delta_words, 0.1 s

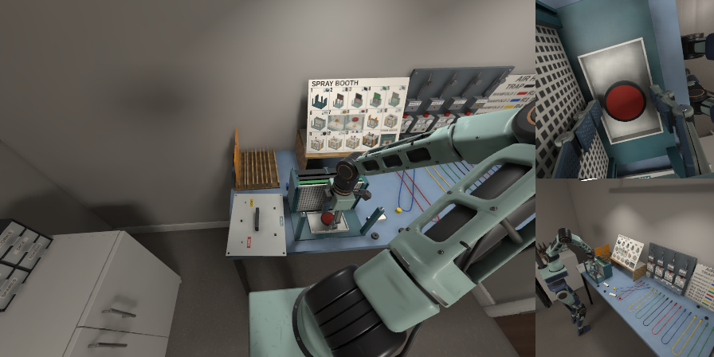R 239 672 389, 0 100 0, 7 0 -100, 72. Base. Head -5 49. Camera 728, 0 75 66, 100 0 0

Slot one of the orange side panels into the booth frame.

R up 12 tipaway 0 B500500500 E501499
